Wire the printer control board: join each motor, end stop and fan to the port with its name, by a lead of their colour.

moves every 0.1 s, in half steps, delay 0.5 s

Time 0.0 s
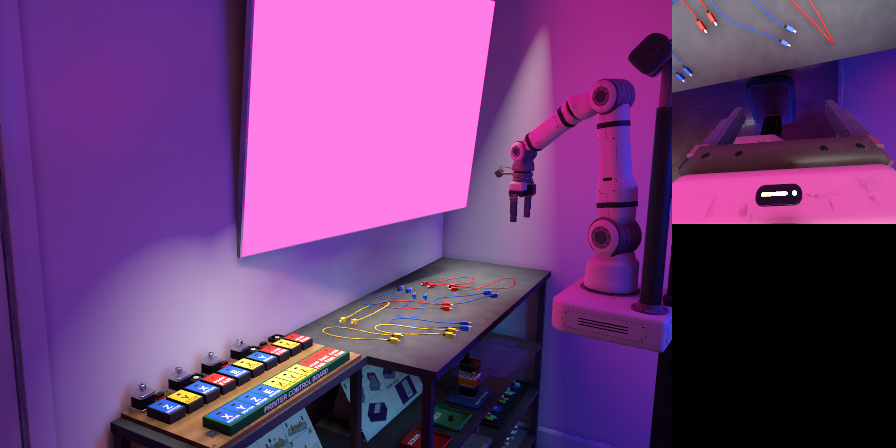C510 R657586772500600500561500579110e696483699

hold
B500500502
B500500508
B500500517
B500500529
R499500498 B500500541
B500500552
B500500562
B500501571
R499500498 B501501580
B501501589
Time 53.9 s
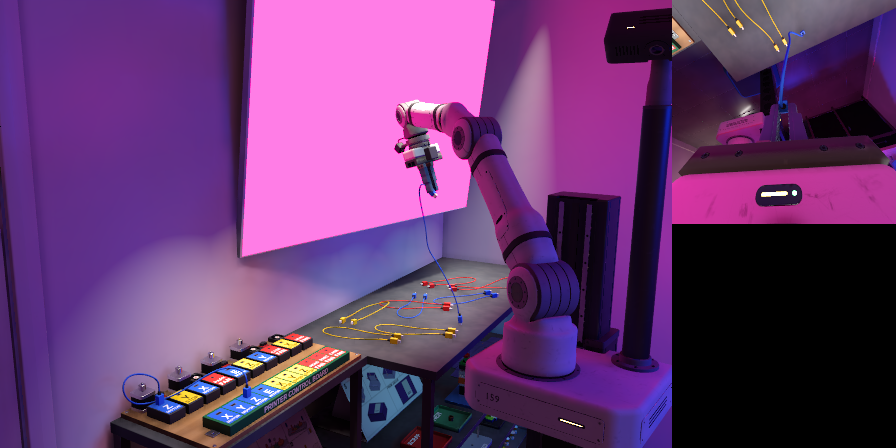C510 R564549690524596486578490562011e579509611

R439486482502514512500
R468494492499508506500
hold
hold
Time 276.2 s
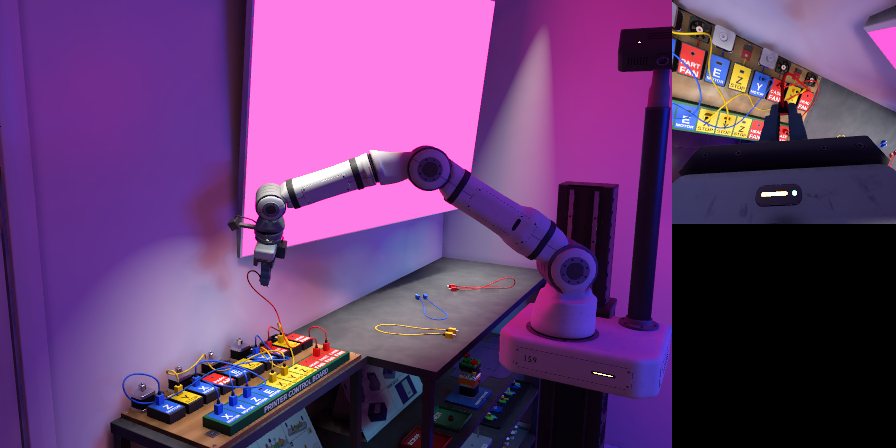C510 R452602624487593535512466593011e551526602

R452578443488520530500
R457588452490518529500
R468598464492514522500
R480602478494508515500
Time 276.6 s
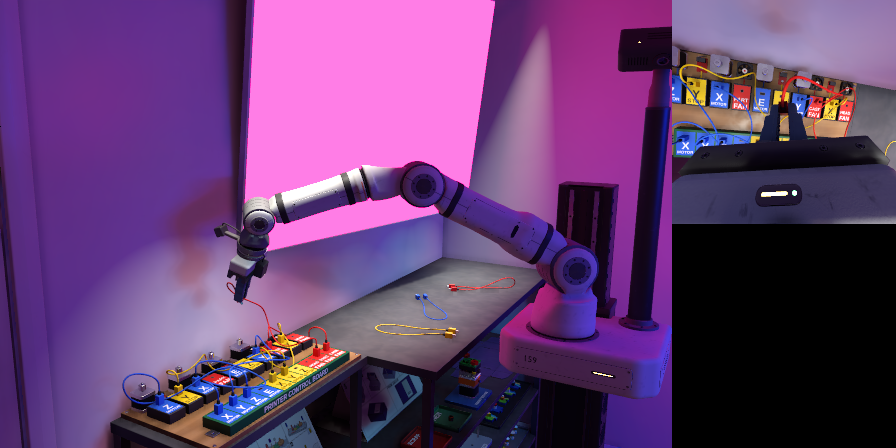C510 R438609608473591531534479592011e546535595

R490586487496504508500
R498562497
R500532500
hold
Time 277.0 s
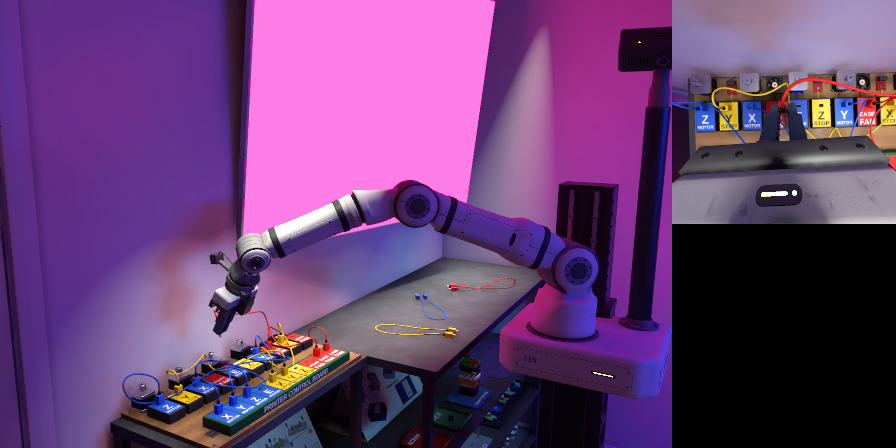C510 R428626597459586529550495586011e542545590

hold
hold
hold
R495512504505500509500
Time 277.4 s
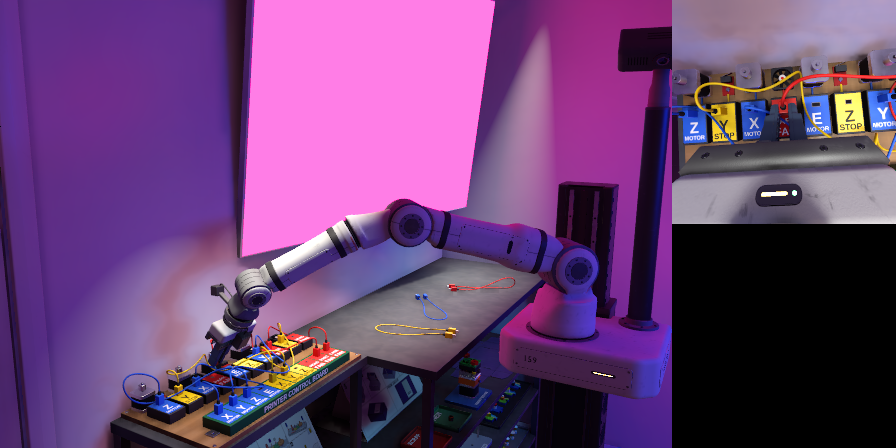C510 R426643594455585528553500585011e538556588

R491522505508500514500
R493522501506500511500
R496514501
R498508501
R500508500
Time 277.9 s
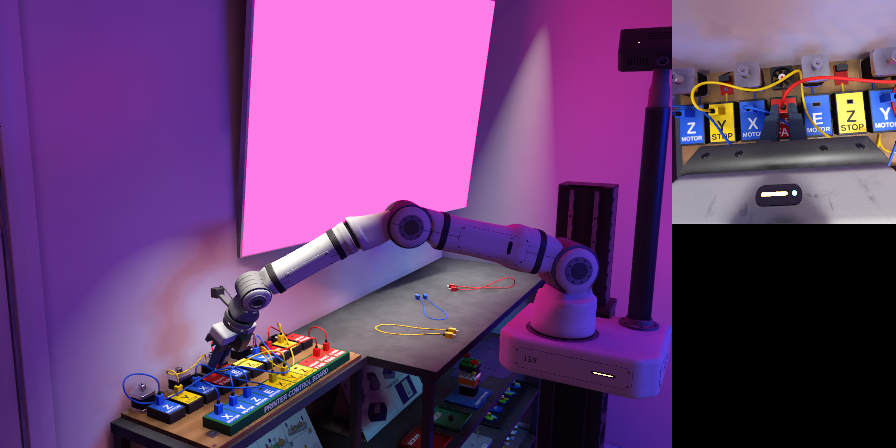C510 R426643594455584528553500585011e538557588

hold
hold
hold
R501508502
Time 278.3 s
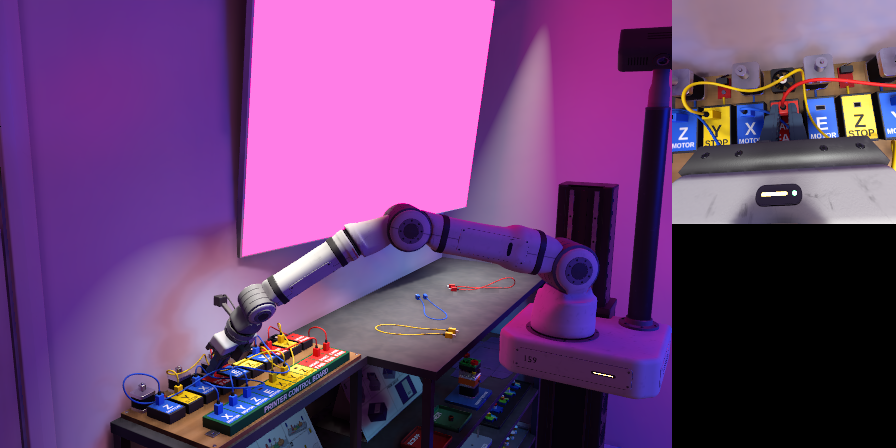C510 R425648595449580531553500585011e538558587

R501514502
R501522502
R500528500
R500530500
R500528500
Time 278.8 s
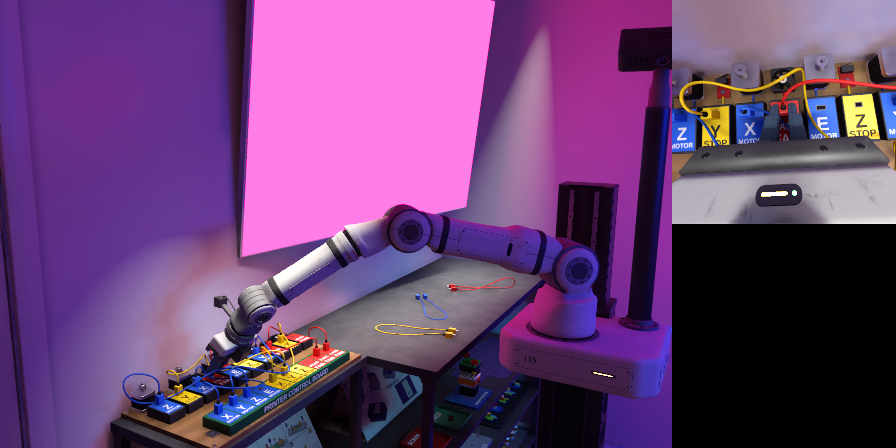C510 R425648595449580531553500585011e537559587

R500526500
hold
hold
R500512500
